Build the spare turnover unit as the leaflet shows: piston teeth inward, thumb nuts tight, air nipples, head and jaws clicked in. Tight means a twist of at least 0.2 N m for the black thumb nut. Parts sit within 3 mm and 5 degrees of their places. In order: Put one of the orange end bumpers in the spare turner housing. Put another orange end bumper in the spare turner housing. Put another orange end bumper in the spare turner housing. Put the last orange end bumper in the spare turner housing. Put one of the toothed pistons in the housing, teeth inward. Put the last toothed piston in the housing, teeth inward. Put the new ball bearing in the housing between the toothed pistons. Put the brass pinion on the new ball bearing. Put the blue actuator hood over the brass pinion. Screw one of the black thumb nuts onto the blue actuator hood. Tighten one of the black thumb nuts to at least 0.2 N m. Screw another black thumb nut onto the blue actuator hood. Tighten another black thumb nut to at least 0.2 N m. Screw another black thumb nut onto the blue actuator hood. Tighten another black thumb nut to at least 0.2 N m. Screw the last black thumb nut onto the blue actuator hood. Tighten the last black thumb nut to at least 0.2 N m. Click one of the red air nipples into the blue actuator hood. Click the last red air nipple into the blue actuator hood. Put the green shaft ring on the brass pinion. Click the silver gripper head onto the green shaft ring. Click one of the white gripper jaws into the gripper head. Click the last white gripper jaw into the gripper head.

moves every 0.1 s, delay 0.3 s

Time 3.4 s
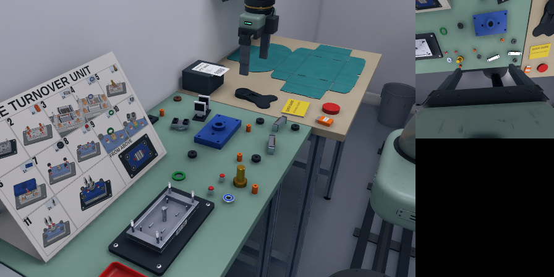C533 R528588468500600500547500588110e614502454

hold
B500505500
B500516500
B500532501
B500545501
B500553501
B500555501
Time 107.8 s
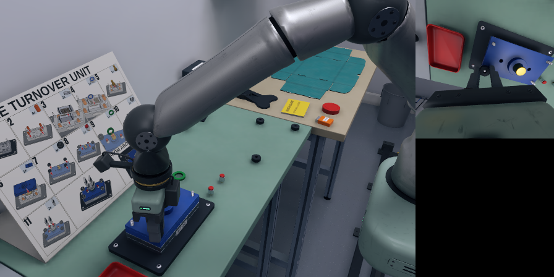C533 R477636376500600500520500598022e555531384

R500501500500554500500
R500501500500555500500e503508481
R500501500500555500500
R500501500500555500500
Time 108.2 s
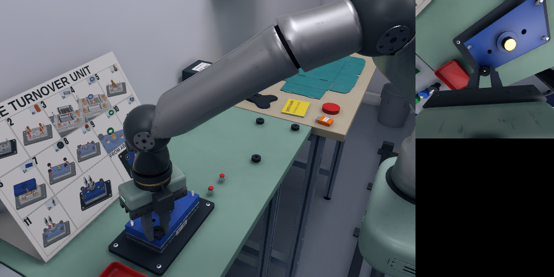C533 R477636376500600500586500551022e557533377

R500501500500555500500
R500501500500555500500
R500501500500555500500
R500501500500554499500e502513482
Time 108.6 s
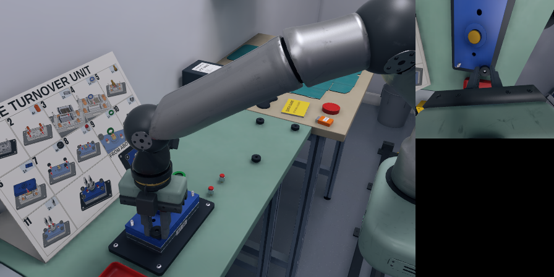C533 R477636376500600499595500470022e558537370

R500501500500555499500
R500501500500555500500
R500501500500551500500
R500501500500531500500
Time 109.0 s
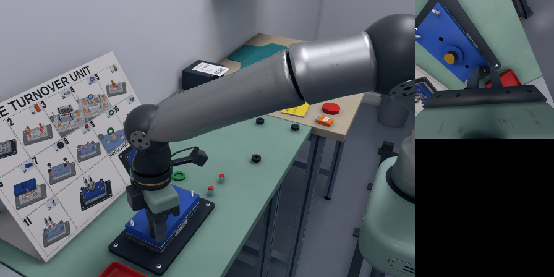C533 R477636376500600499541500409022e559541363

R500501500500511500500
hold
hold
R500501500500500500515
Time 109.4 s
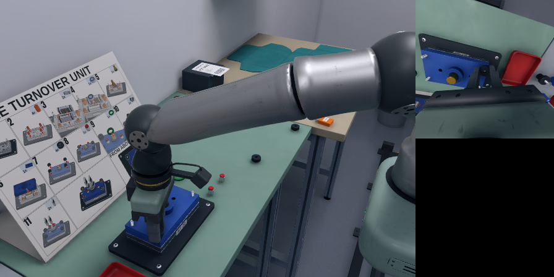C533 R477636376499600499485499401022e560545358

R500501500500500500513
hold
hold
R500500500500495500500
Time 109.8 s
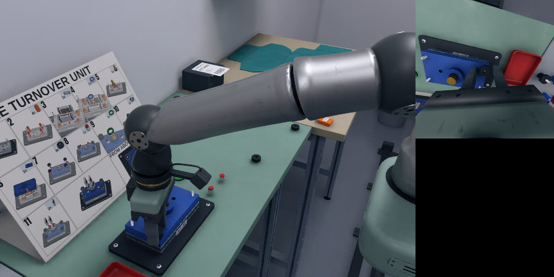C533 R477636375499600499483499402037e560545358

R500500500500475500500
R500500500500453500500
R499499501500443500500e498490513
R500499500500441500500
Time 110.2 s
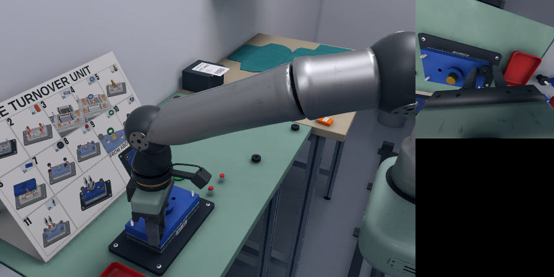C533 R478636375500600500491500400035e560545358

R500500500500441500500
R500500501500441500500
R500500500500441500500
R500500500500442500500
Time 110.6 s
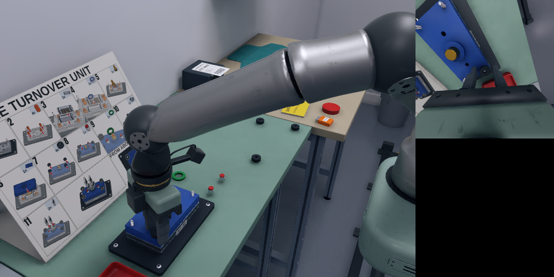C533 R477636375500600499569500428035e559541363

R500500500500442500500
R500499500500441500500e498493515
R500500500500441500500
R500500500500442500500
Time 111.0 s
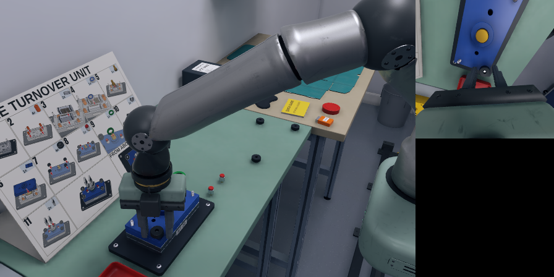C533 R477636376500600500600500508035e557536371

R500500500500442500500
R500500500500441500500
R500500500500441500500
R500500500500441499500e496498515
